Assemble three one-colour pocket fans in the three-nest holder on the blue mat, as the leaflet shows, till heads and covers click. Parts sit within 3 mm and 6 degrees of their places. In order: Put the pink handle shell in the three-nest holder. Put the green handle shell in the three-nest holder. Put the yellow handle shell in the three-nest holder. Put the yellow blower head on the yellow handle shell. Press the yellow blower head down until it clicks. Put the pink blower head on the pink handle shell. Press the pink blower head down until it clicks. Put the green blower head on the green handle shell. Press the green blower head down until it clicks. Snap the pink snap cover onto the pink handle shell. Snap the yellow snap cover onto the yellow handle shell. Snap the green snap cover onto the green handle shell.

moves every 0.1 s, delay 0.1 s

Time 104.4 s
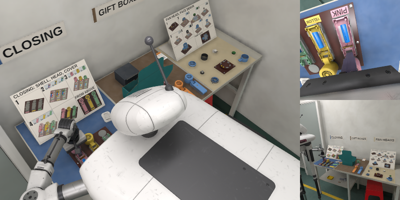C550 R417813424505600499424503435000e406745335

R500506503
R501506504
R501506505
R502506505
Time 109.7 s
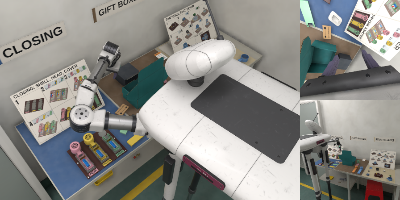C550 R451760511479594526404475512070e441718409

B503454500
B503454500
B502454500
B502454499
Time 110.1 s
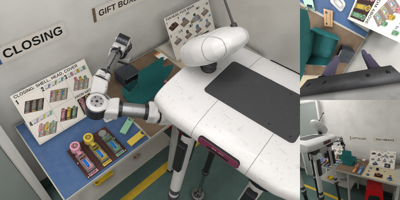C550 R463760527479594526404475512070e453718425

B502455499
B502456500
B502457500
B502458500
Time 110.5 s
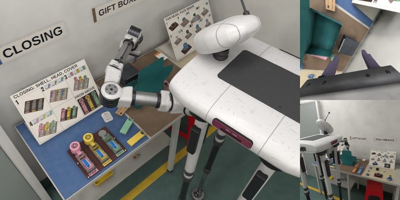C550 R476760542479594526404475513070e466718440

B502459500
B502461500
B502462499
B502464499
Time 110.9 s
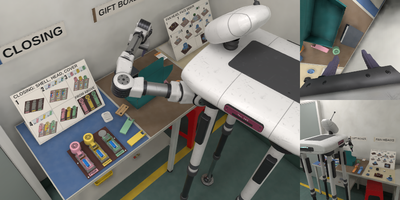C550 R487760556479594526404475513070e477718454

B502466500
B502468500
B501471500
B501473500
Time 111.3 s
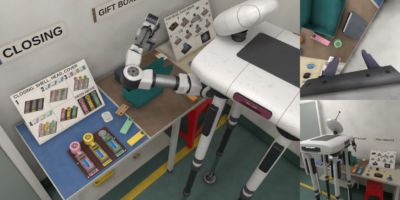C550 R496760568479594526404475513070e486718466

B501475500
B501478500
B501481500
B501484500
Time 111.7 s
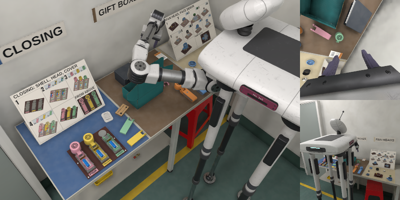C550 R503760576479594526404475513070e493718474

B501486500
B501489500
B501492500
B500495500
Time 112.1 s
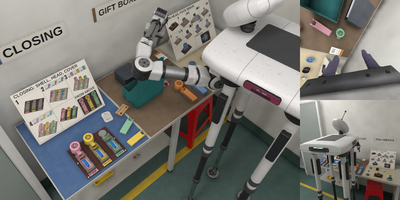C550 R507760581479594526404475513070e497718479

hold
hold
hold
hold
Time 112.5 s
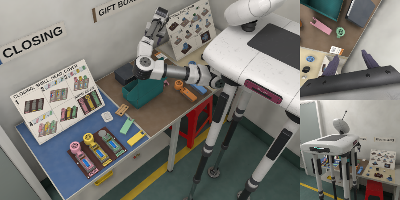C550 R508760582479594526404475513070e498718480

hold
R503500502495505502500
R506501504489510503500
R508505506482515504500
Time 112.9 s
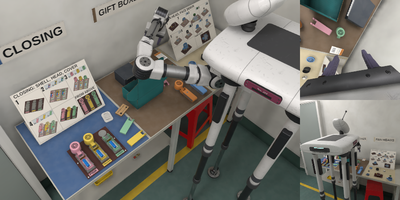C550 R508760582479595524405475516070e498717481

R510510506477520504500
R510516505475523503500
R508525504474523501500
R505537501477520500500e505507537
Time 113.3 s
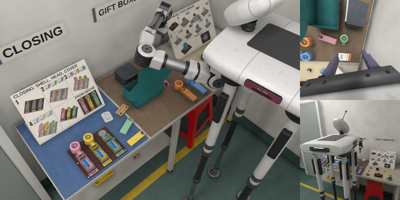C550 R512764584477597500415480549070e499713498

R501547498481516499500e503514528
R497550495487510499500e500520517
R495547494493506499500e498521507
R495536495
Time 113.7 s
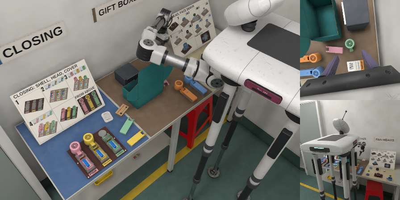C550 R513783584476594478430498571070e501718510

R497524496
R499512498
R499504499
hold
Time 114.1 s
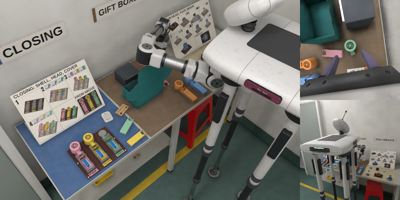C550 R511794582475594476431500573070e500724510

hold
hold
Re504481504
Re508466507
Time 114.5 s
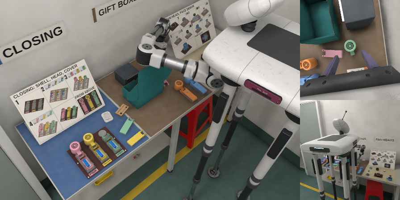C550 R511794582475594477431500573070e500724510

Re511461508
Re513463509
Re515464510
Re517466511
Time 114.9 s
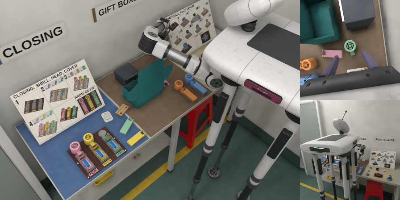C550 R511794582475594476431500573070e504709513

Re518468511
R500499501500501500500e519471512
Re515479509
R500499500500500500500
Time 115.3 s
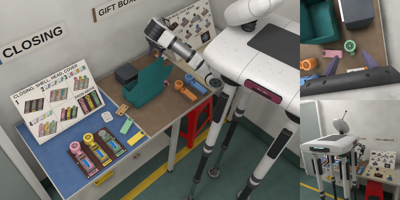C550 R511794582475594477432500573070e512695518

hold
hold
hold
R497514497e490515497
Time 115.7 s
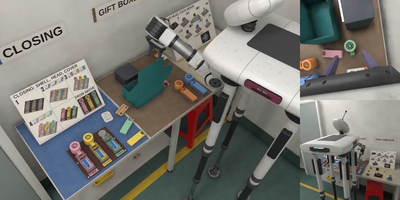C550 R511794582475594476431500573070e514693519

R493526493e481531493
R492531492e480535491
R493526494e485530493
R496515496e492518496
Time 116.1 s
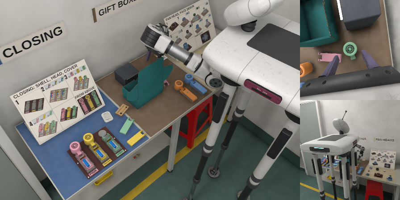C550 R509804579475594476431500573070e508703517

hold
hold
hold
R498509498500502500492e495512497
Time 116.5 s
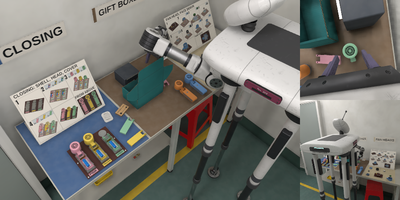C550 R508806579475594476431500573070e506707515

R496518496499504500500e491523494
R495524495
R494525494500501500500
R493523494
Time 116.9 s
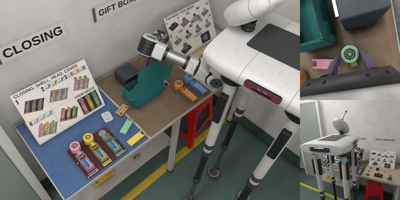C550 R506814577474594477434501575062e503714514

R494520495
R497512497
R499504499
hold
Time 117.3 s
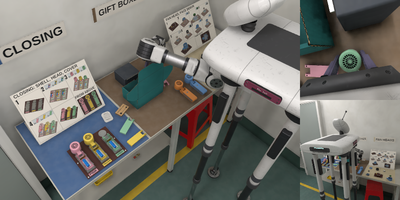C550 R504821575474594477434501575062e502719513

R500501500500500500460
R500501500500500500460
R500501500500500500460
hold
R499501500500500500460
R499501500500500500490
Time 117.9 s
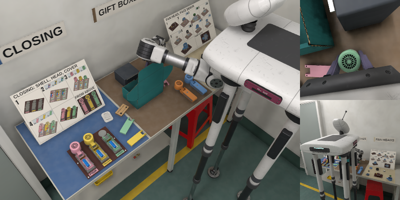C550 R504821575474594477434500575051e502719513

R499501500500500500490
R500501500500500500490
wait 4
R502487502
R504472504500499500500e503481498
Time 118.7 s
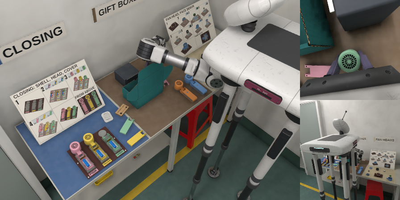C550 R504821575474594477434500575051e502720513

R502456504502495501500e505471494
R499447501505489503500e502474483
R489447492509479505500e495488466
R479455484512471507500e492496456
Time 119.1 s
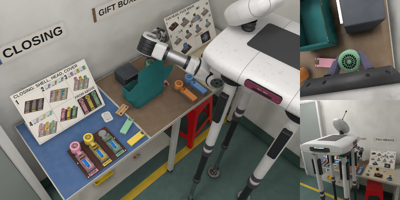C550 R505804577474594479429496570051e503710509

R470468478515466508500
R467480475516463508500e495502454
R465489473516463507500e495511454
R463495472516463506500
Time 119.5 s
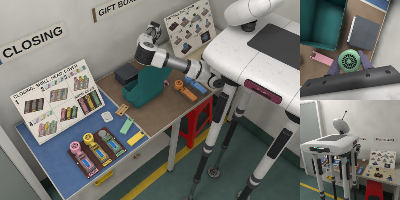C550 R494789568472595486406476526051e500709490

R463498471516463506500
R463499471517463505500
R464500471517464504500e505506461
R464500471517464503500e507505463
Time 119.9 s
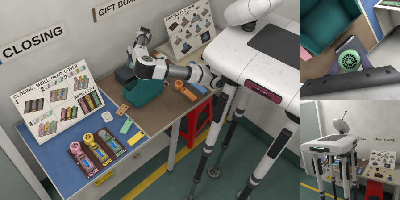C550 R478788556470595493411470467051e500713472

R466500470517464503500e508508464
R468500469517463502500e509511464
R470500468518463500500e510512466
R472500467518464499500e511513467
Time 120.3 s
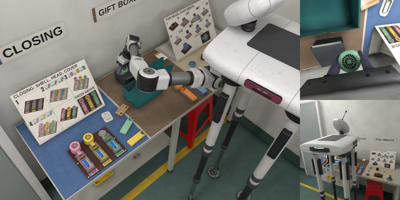C550 R463788544468595501444482419051e503716456

R475500465517464498500e512514468
R477500464517463498500e513514470
R480500463517463497500e515514470
R483500462517464495500e517513470
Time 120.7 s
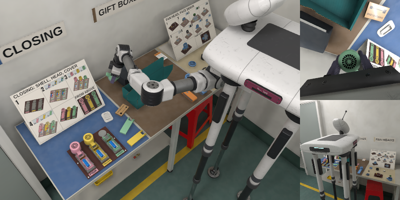C550 R452788529468594508495507400051e508722442

R485500460516464494500e517512473
R487500459516463493500e517513475
R490500458515463493500e518513476
R493500457515463492500e520511476
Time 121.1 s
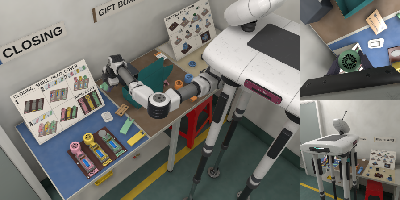C550 R445787512470594515549528417051e515728430

R495500456515464491500e521510477
R496500454514464490500e520510479
R498502454513464489500e520510480
R499503455513464489500e519509482
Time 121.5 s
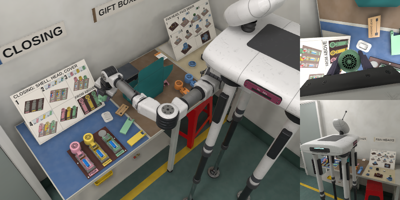C550 R442787493474594520587532463051e524733420

R500508456512465489500e518509485
R499510457511466489500e517508487
R499518458510467489500
R499526461509470489500
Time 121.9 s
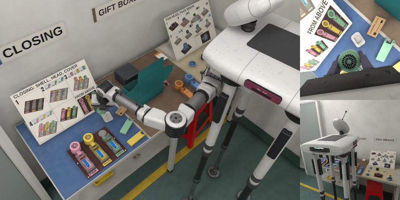C550 R441790474478594524597518517051e532736413

R499535470507476491500
R499540479505483494500e506519498
R500537489503491497500
R500528495501496499500
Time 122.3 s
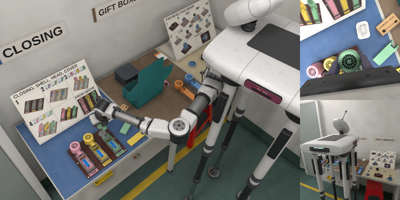C550 R441804461481594528585501553051e536745411

R500516498
hold
hold
hold
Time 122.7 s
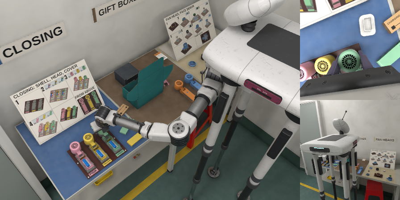C550 R441812459481594528583500556051e536749412

R500501501
R500503502
R499505502
R499505502
R499505502
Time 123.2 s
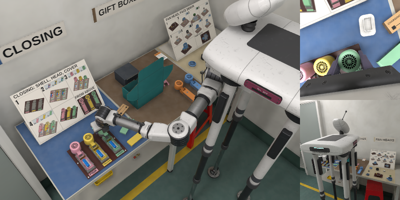C550 R441813460481594528583500556051e536750412

R500506502
R500506502
R500505501
R500505500
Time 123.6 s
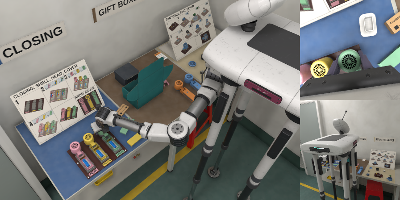C550 R441816461481594528583500556051e536751412

R500505499
R500504499
R500504499500500500511
hold
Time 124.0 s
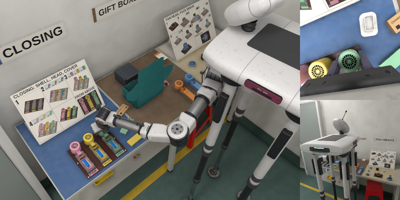C550 R441817461481594528583500556051e536752413

hold
R500501500
hold
hold
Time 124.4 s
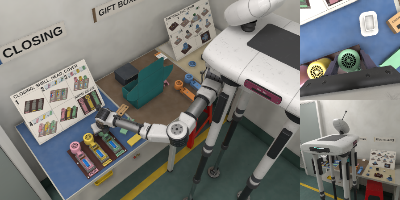C550 R440817461482594528583500556062e536752413

hold
hold
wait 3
R503497496497499497500
R506494492493497494500
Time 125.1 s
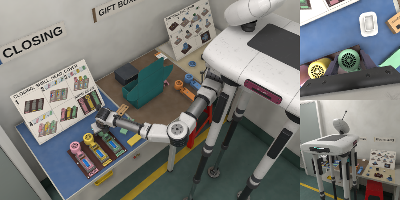C550 R441817461481594528583500556062e536752413

R508491488490496492500
R511490486488496490500
R512489485487496490500
R511489486487495491482e489475506
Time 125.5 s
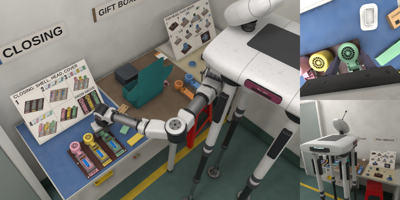C550 R444814456491599514580499560062e532745414

R509491489489496492500
R507494492492497494500
R504497495496499497500
hold
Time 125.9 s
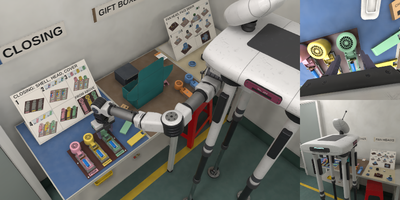C550 R448810451502600498576500565052e529737416

hold
R500500500500500500460
R500500500500500500460
R500500500500500500470
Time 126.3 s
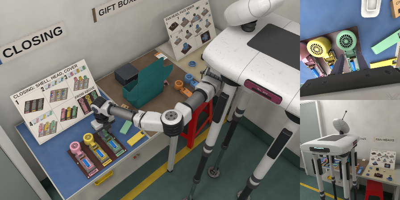C550 R448810451503600497576500565030e529737416

hold
hold
hold
hold
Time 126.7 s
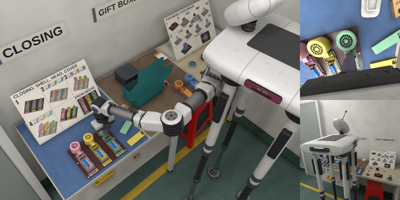C550 R448810451503600497576500565000e529737416

hold
R499503501
R499506502
R500507501
R500505500
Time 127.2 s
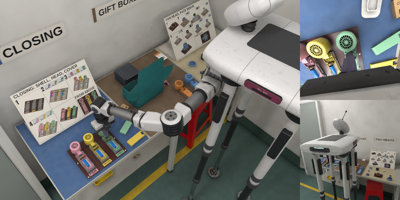C550 R448811451503600497576500564000e528737417

R499503499
R499502499
R499502499
R499501498
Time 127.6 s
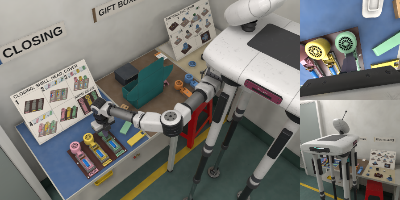C550 R448812451503600497576500564000e528738417

hold
hold
R500500501
R501500502
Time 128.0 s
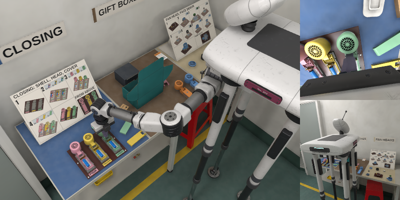C550 R448813450503600497576500565000e528738417

R502500502
R502501501
R502501501
hold
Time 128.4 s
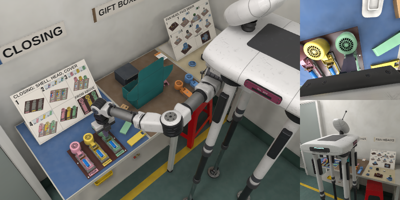C550 R448813451502600497576500565000e528738417

R500501501
hold
R499501500
R498501499
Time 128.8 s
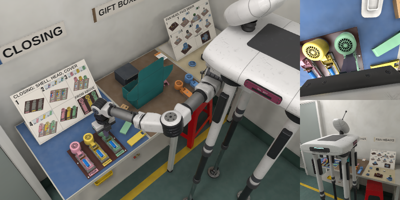C550 R448813451503600497576500565000e528739417

R498502498
hold
R499503499
R500504499
R500505500
R501507500
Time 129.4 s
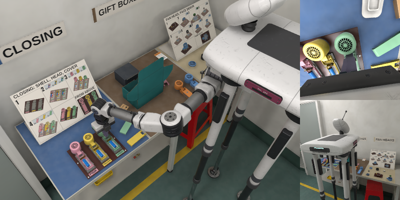C550 R448813451503600497577500564000e528739417

R500510499
R500512499
hold
hold
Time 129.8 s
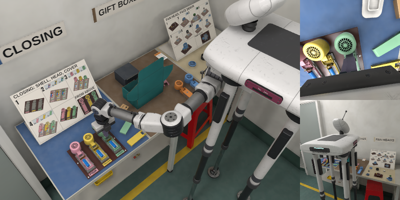C550 R448813451502600497577500564000e528739417

hold
R500516499
R500520499
hold
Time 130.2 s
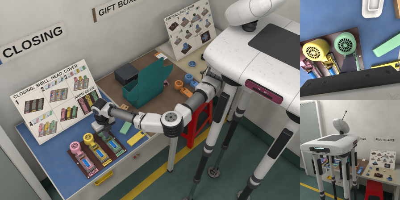C550 R448814451502600498576500564000e528740417

hold
R500496500e500493500
R499471502500501500540e501481497
R498449510500508503540e502472498
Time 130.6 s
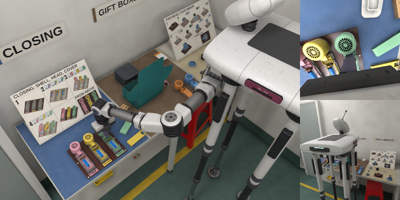C550 R448811451502600498577500564000e528739417

R501442521500516504540e503470499
R501446534500524506540
R500453542500530508540
R500458547499535509527
